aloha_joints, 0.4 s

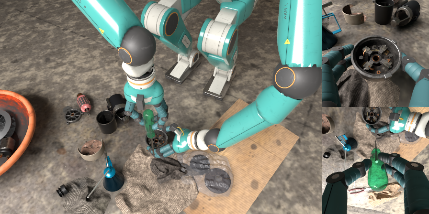R joints 145 22 -119 84 104 -50 -30, 543 82 328, 1 2 -100, -43 90 2, 13, tips 0 -15 145, 12 12 145, -12 18 146. L joints 82 42 -104 62 -138 -31 -85, 460 40 80, 16 -85 -51, -99 -17 -2, 72, tips 0 46 145, 12 -43 146, -12 -43 146. Torso joints 19. Camera 828 325 846, -51 -36 -78, -54 84 -4
[1.434, 0.727, -1.819, 1.081, -2.412, -0.539, -1.476, 0.57, 0.000, 0.046, 0.145, 0.012, -0.043, 0.146, -0.012, -0.043, 0.146, 2.536, 0.390, -2.075, 1.460, 1.811, -0.880, -0.521, 0.10, 0.000, -0.015, 0.145, 0.012, 0.012, 0.145, -0.012, 0.018, 0.146, 0.019]

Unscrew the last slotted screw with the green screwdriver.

[1.239, 0.660, -1.553, 1.158, -2.297, -0.356, -1.760, 0.46, 0.000, 0.012, 0.138, 0.012, -0.014, 0.142, -0.012, -0.015, 0.141, 2.584, 0.361, -2.142, 1.443, 1.882, -0.844, 0.186, 0.00, 0.000, 0.013, 0.130, 0.012, -0.007, 0.136, -0.012, -0.010, 0.133, 0.020]
